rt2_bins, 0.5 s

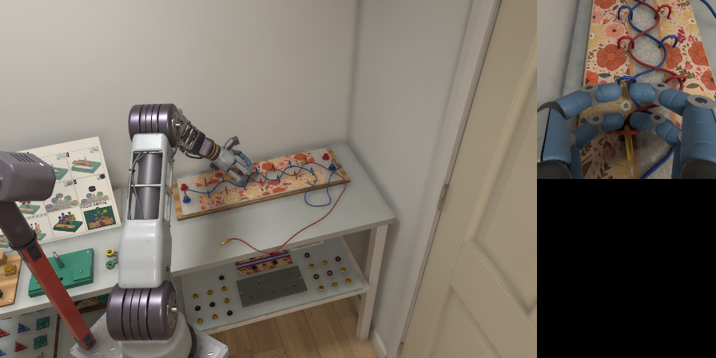R 977 189 38, 50 -50 -70, -70 -72 1, 7, tips 18 -12 130, 18 10 129, -18 11 130, -18 -11 130. Camera -12 -548 1082, 62 41 -66, 51 -86 -5

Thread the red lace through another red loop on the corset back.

0 124 131 146 128 128 128 223 128 128 127 128 128 128 128 127 128 128 129 128
